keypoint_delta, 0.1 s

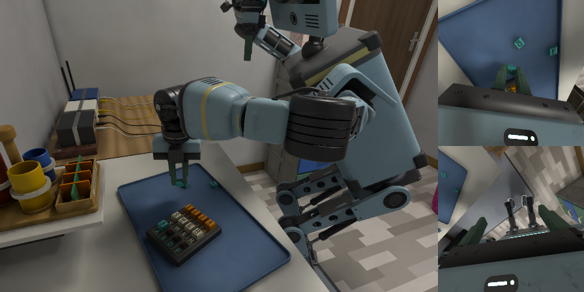R 99 142 890, 0 100 0, 14 0 99, 110. L -93 402 548, 0 100 -1, 100 0 3, 18. Base. Camera 467, 1 48 88, 100 -2 0

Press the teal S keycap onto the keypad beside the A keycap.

R500500500 L498501448491499506512499489 B500500500
